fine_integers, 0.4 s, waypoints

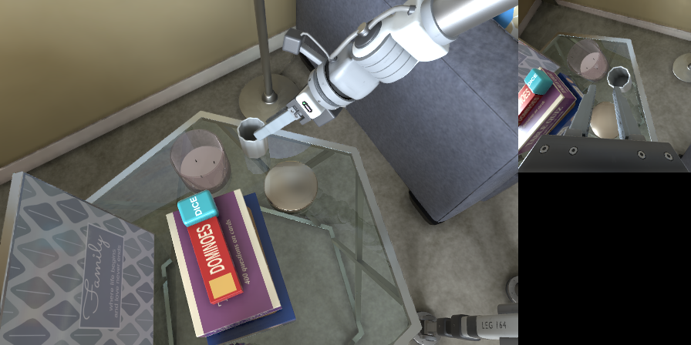R 647 -220 731, 64 7 -77, -34 -86 -37, 29. Camera 555 101 1292, 15 -38 -91, -98 -17 -9
64715,-22023,73054,-26614,6714,-9315,2950

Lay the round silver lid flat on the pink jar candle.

63123,-20266,73011,-24304,8346,-7336,1240
